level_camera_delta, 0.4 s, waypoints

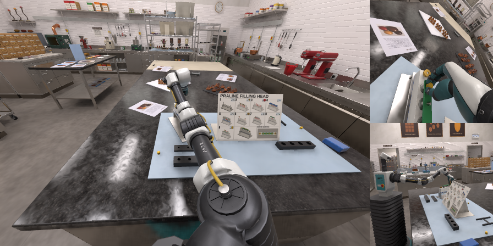R -24 372 775, 0 100 1, -6 -1 100, 8, tips 15 35 125, 23 57 125, 6 59 126, -10 43 56, -22 42 51. Base. Head -58 34. Camera 563, 2 58 81, 100 -3 0

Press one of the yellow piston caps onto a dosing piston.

R500487500500499500506t500496500i500504500m500504500r500500500l500500500 B500500500
